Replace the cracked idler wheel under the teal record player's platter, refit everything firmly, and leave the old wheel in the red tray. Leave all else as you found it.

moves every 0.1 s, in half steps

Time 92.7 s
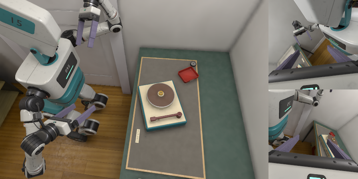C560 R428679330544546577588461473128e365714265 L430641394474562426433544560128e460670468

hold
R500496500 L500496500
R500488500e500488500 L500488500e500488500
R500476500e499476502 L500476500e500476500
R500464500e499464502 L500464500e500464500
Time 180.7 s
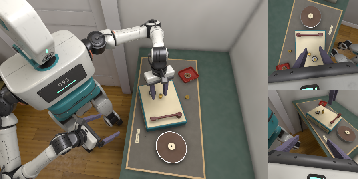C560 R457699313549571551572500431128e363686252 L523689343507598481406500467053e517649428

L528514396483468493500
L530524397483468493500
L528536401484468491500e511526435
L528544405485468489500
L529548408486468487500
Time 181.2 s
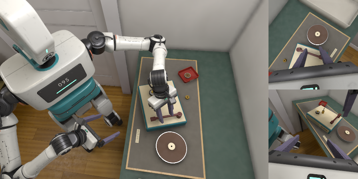C560 R457699313549571551572500431128e363686252 L531697316521594472420500439053e521657407

L528552410486468487500
L528556412486468487500
L527562418487470485500
L525566428489472486500
L521566437490476487500
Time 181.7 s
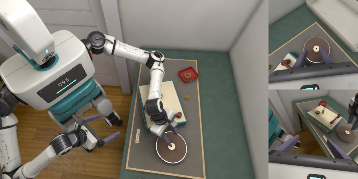C560 R457699313549571551572500431128e363686252 L538713293540587471441500419053e519667388

L515556456493484491500
L508544477496492494500
L503526493
hold
L500502500
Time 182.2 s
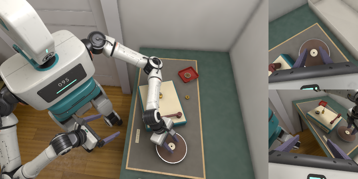C560 R457699313549571551572500431128e363686252 L540720288545585471446500416053e516672382

hold
hold
L502500501
L502508501
L500522500
L500530500
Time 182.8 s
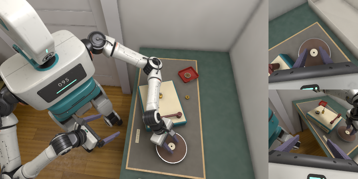C560 R457699313549571551572500431128e363686252 L540723289545585471446500416053e515673382

L500528500
L500518500
hold
L498502499
hold
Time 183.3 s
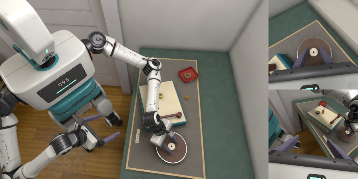C560 R457699313549571551572500431128e363686252 L540727288545585471446500416053e515674383

hold
hold
L500500500500500500460
L500500500500500500460
L502500501500500500460
hold
hold
L500500500500500500463
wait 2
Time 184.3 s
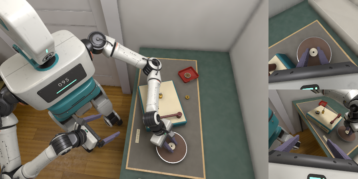C560 R457699313549571551572500431128e363686252 L540727289545585471446500416036e515674383

L500482500
L499460502500502500500
L499428502500508500500
L497406507500512500500
L496398518500516500500
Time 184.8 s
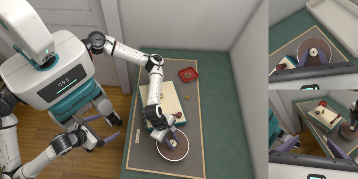C560 R457699313549571551572500431128e363686252 L539710290542585469440500420036e517669384

L494400528500518500500
L494406543498518499500
L490414557498518499500
L490428572500518500500
L488442582500520500500
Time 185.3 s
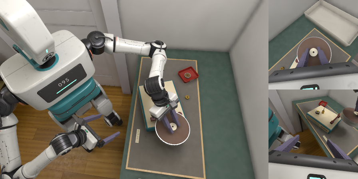C560 R457699313549571551572500431128e363686252 L537688305536585461427500432036e522659398

L488460593500520500500
L487476599502518501500
L487490601502518501500
L485504600500518500500
L485516600500518500500
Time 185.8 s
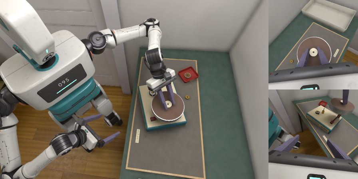C560 R457699313549571551572500431128e363686252 L533684332528584455416500447036e516650431

L485524600502518501500
L486532597502520501500
L487542590500518500500e405408587
L491546577501514498500e423436556
L494548559501510498500
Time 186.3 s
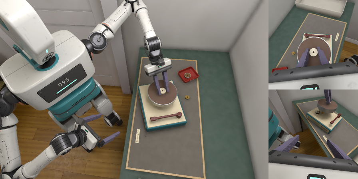C560 R457699313549571551572500431128e363686252 L529696356521584451408500461036e493627458

L497542531
L497534512
L498518504502500501500
hold
hold
hold
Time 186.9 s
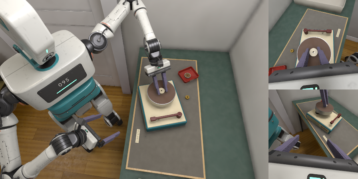C560 R457699313549571551572500431128e363686252 L529702359520585451407500462036e490625460

hold
L499500497
L499504497
L500508500
L500508500
L500508500
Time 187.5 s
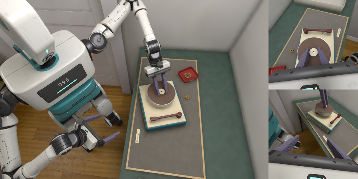C560 R457699313549571551572500431128e363686252 L529704358520585451407500462036e491625459

L499508502
L499508502
L499510502
L500510500
L498510499
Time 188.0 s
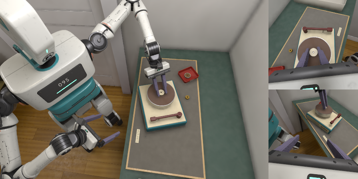C560 R457699313549571551572500431128e363686252 L529707358520585451407500462036e492626459

L500508500
L500508500
L500508500
L500510500
L500510500
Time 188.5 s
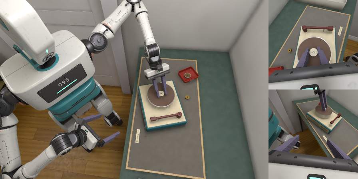C560 R457699313549571551572500431128e363686252 L529710358520585451407500462036e493626458

L500508500
L500504500
hold
hold
L500498500
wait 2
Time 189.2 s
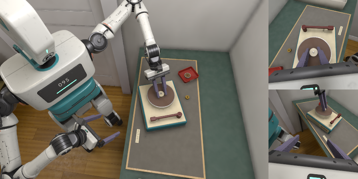C560 R457699313549571551572500431128e363686252 L529710358520585451407500462036e493627458

hold
L500500500500500500514
hold
hold
hold
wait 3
